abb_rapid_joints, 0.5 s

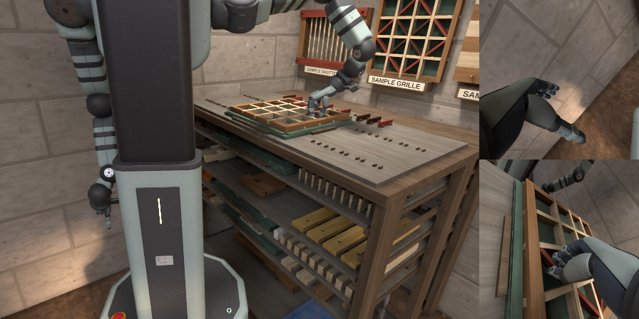R joints 129 59 -65 90 -65 -45 -121, 176 -504 872, 2 4 -100, 25 97 4, 1, tips 13 30 105, 20 44 105, 5 44 104, -8 36 46. L joints 24 1 9 53 34 66 42, 155 258 489, 7 3 -100, -90 -42 -8, 81, tips 13 10 103, 18 -89 104, 3 -89 105, -11 -90 102. Torso joints 769. Base. Camera -823 -126 1150, 91 -10 -40, -10 -99 3
T_ROB_R: MoveAbsJ [129.3,59.4,-64.7,89.8,-65.0,-45.4,-121.1], vmax, fine, tool0;
T_ROB_R: g_MoveTo 1.3;
T_ROB_R: Set_thumb [13.4,30.1,104.5];
T_ROB_R: Set_index [20.1,44.2,104.6];
T_ROB_R: Set_middle [5.5,43.9,104.5];
T_ROB_R: Set_ring [-8.3,36.0,46.5];
T_ROB_L: MoveAbsJ [24.0,0.6,8.7,52.8,34.0,65.7,42.3], vmax, fine, tool0;
T_ROB_L: g_MoveTo 80.6;
T_ROB_L: Set_thumb [12.6,10.3,103.3];
T_ROB_L: Set_index [17.8,-89.0,104.3];
T_ROB_L: Set_middle [3.4,-89.5,105.3];
T_ROB_L: Set_ring [-10.6,-90.1,102.1];
Set_torso [769.0];
Set_base [0.0,0.0,0.0];

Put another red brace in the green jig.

T_ROB_R: MoveAbsJ [129.6,59.4,-65.4,89.9,-65.3,-45.5,-120.9], vmax, fine, tool0;
T_ROB_R: g_MoveTo 0.0;
T_ROB_R: Set_thumb [13.9,35.3,102.5];
T_ROB_R: Set_index [19.5,42.2,103.8];
T_ROB_R: Set_middle [5.2,41.2,103.4];
T_ROB_R: Set_ring [-8.2,35.6,46.8];
T_ROB_L: MoveAbsJ [24.1,0.7,8.8,53.2,34.1,66.0,42.4], vmax, fine, tool0;
Set_base [-0.1,-0.2,0.0];
